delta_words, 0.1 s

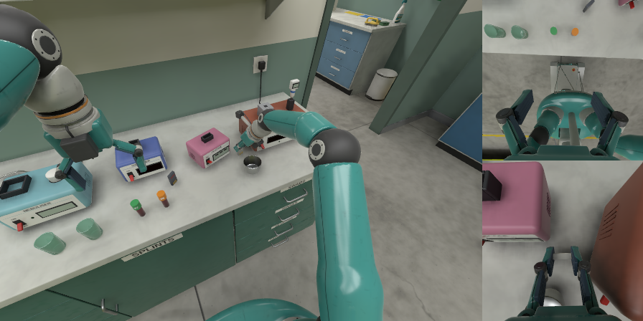R -2 567 629, -40 83 39, 70 1 72, 29. L -248 303 246, 0 100 0, 90 0 43, 96. Camera 615, 0 72 69, 100 0 0

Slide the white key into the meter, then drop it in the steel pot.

R up 23 close 29 L right 0
